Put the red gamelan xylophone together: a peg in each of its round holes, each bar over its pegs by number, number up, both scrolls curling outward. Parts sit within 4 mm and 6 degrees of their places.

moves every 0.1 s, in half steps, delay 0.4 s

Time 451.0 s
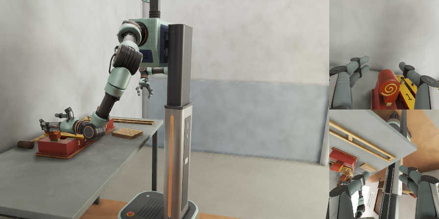C511 R463566728507573432591523533066t500458645i512541646m488541646e533513740 L373564520408491539540478589066t500542645i512459646m488459647e461497498

hold
B498500505
B491500519
B483499537
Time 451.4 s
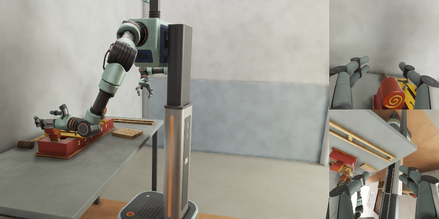C511 R463566728507573432591523533066t500458645i512541646m488541646e533513740 L371562519408491539540477589066t500542645i512459646m488459647e459495497

B477498548
B477498547
B484499534
hold
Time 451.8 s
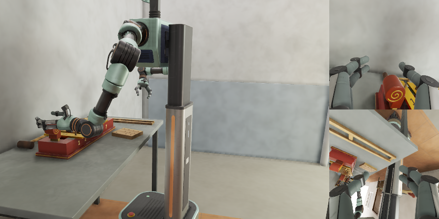C511 R459566725511573432590522538066t500458645i512541646m488541646e529513741 L378562512406491534535478591066t500542645i512459646m488459647e468496494

hold
hold
hold
hold
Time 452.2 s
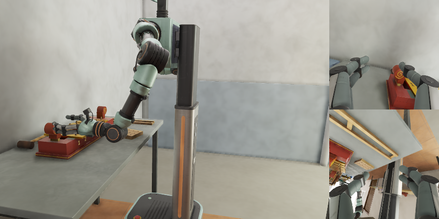C511 R458566718517573434585523547066t500458645i512541646m488541646e523513741 L400561497403490524525477594066t500542645i512459646m488459647e488496490

hold
hold
hold
hold
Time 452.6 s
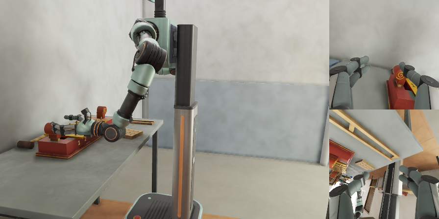C511 R455566719517573434585523547066t500458645i512541646m488541646e523513741 L396562498403491524526478594066t500542645i512459646m488459647e487496490

L496500505507494498500t500495500i500505500m500505500
L495498509514486494500t500488500i500512500m500512500
L493496517524476490500t500488500i500512500m500512500
L489496522533468487500t500488500i500512500m500512500
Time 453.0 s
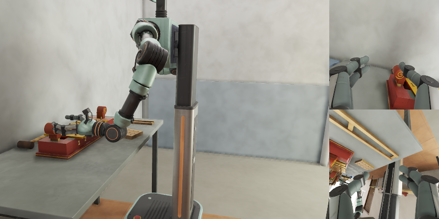C511 R456566719517573434585523547066t500458645i512541646m488541646e523513741 L397562498403491524526478594066t500542645i512459646m488459647e487496490

L487498523538464486500t500488500i500512500m500512500
L486498525538464484500t500488500i500511500m500512500
L487498523538464484500t500495500i500504500m500504500
L485498523538464484500t500493498i500505499m500506498
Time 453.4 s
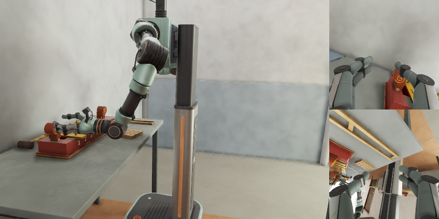C511 R456566718517573434585523547066t500458645i512541646m488541646e523513741 L395562501400495507508461592041t500529646i512471646m488471647e488494489

L485496523538462484500t500496500i500503500m500504500
L485496521538464484500i500504500m500504500
L485496521538464486500t500500501i500500501m500500501
L483496522538462484500t500491497i500507498m500507498
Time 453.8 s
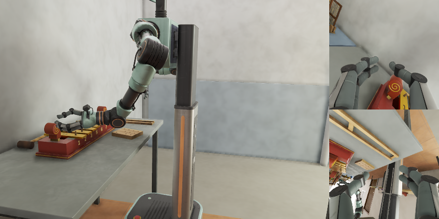C511 R456566719517573434585523547066t500458645i512541646m488541646e523513741 L392562505402508480479437575021t500519645i512480646m488481646e488493489

L484496520538462484500t500500499i500502500m500501500
L484496520540464485500t500502500
L485498521540464485500
L485498521538464484500t500502501
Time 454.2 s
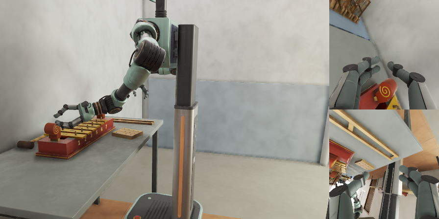C511 R456566719517573434585523547066t500458645i512541646m488541646e523513741 L388561509413527459455424546013t500514645i512484646m488485646e484496490

L484498518538462484500
L484496520538462484500
L484496518538462484500
L487498517540464485500
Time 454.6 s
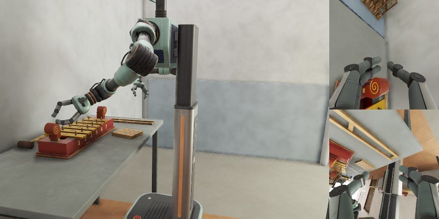C511 R456566719517573434585523547066t500458645i512541646m488541646e523513741 L385561514430550449438422509013t500516645i512485646m488485646e476500490

L487498515540464485500
L487498515538464484500
L485498514538464484500
L488498513541462483500
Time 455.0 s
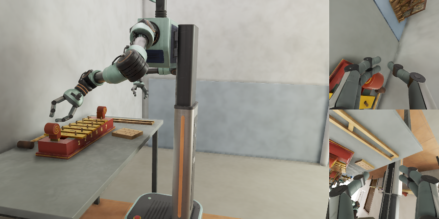C511 R456566719517573434585523547066t500458645i512541646m488541646e523513741 L382561518451571450432433470014t500516645i512485646m488485646e466503492

L490498512538464484500
L488498511538464484500
L490500512540464485500
L491498510540462485500
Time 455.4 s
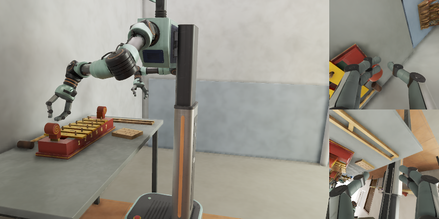C511 R456566719517573434585523547066t500458645i512541646m488541646e523513741 L379562521473589463438454436014t500516645i512485646m488485646e456502493

L491498508538464484500
L491500508538464486500
L491502510533470489500
L490502514526476491500
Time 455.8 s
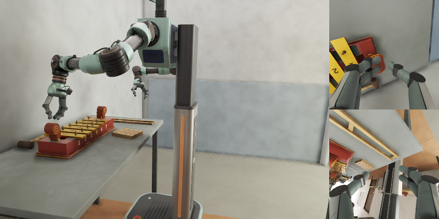C511 R456566719517573434585523547066t500458645i512541646m488541646e523513741 L377562524491598484456482412014t500516645i512485646m488485646e451499493

L486508519514488494500
L485514521
L491510516500500500500
L498502506
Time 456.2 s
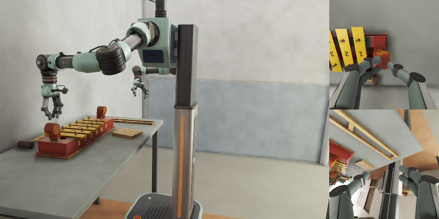C511 R456566719517573434585523547066t500458645i512541646m488541646e523513741 L375562527502600508477508403014t500516645i512485646m488485646e448500495

hold
hold
hold
hold
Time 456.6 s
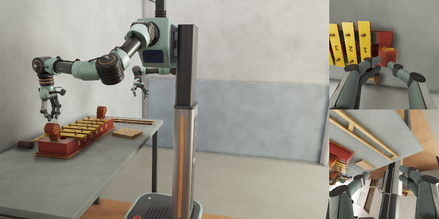C511 R456566719517573434585523547066t500458645i512541646m488541646e523513741 L372564531503599510478510403014t500516645i512485646m488485646e446509500

hold
hold
hold
hold
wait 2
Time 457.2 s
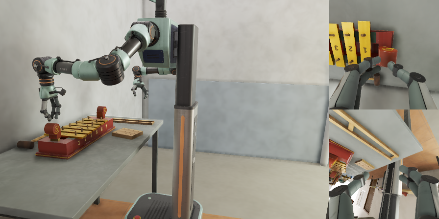C511 R456566719517573434585523547066t500458645i512541646m488541646e523513741 L372564530503600509478510403014t500516645i512485646m488485646e446509500

L504498499
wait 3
L503508497
L506514495
L505514497
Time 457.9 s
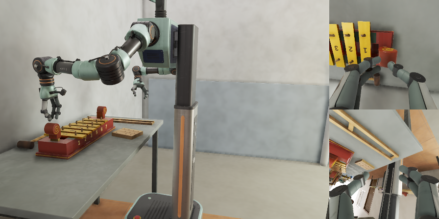C511 R456566719517573434585523547066t500458645i512541646m488541646e523513741 L373564530503600509478510403014t500516645i512485646m488485646e447508500

L504510501
L501510502
L501510504502500501500
L503514505502500499500
L503520505503500497500
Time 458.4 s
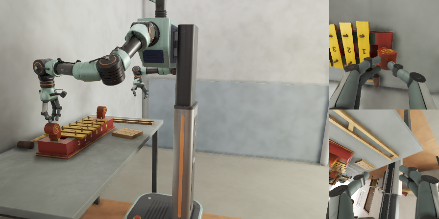C511 R456566719517573434585523547066t500458645i512541646m488541646e523513741 L373567530503600509478510403014t500516645i512485646m488485646e447510500

L503524505t500500501
L505526506505500497500
L507524506
L507522504
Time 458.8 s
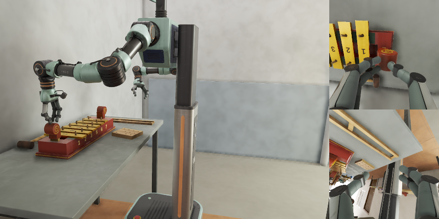C511 R456566719517573434585523547066t500458645i512541646m488541646e523513741 L373568530503600509478510403014t500516645i512485646m488485646e447512502

L505522504
L505526504t500500501
L507530506t500500502
L507532506
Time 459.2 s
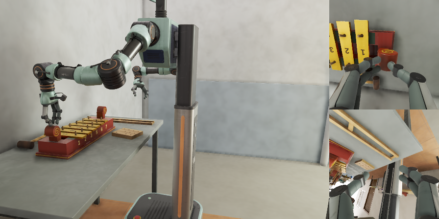C511 R456566719517573434585523547066t500458645i512541646m488541646e523513741 L373571531503599510478510403014t500516645i512485646m488485646e447513503

L506532508t500501503
L506532508
Lt500502503
Lt500503503
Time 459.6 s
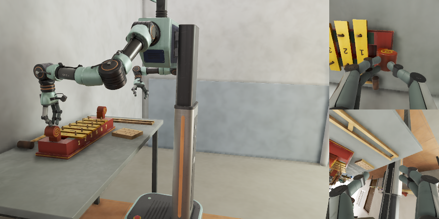C511 R457566719517573434585523547066t500458645i512541646m488541646e523513741 L373571530502600509478509403013t500515644i512485646m488485646e447514503

Lt500503504
L504522507
L502510507505500497500t500504504
L501502504502500499500
L499494502
L498482499
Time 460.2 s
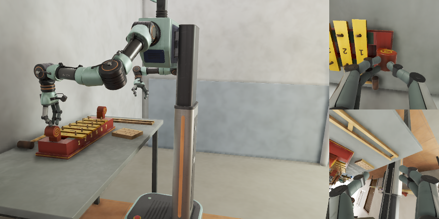C511 R457566719517573434585523547066t500458645i512541646m488541646e523513741 L373571530502600508478509403013t500515645i512485646m488485646e447514503

L501468498502500501500t500500499
L502464499t500498497
L504472499
L504476501
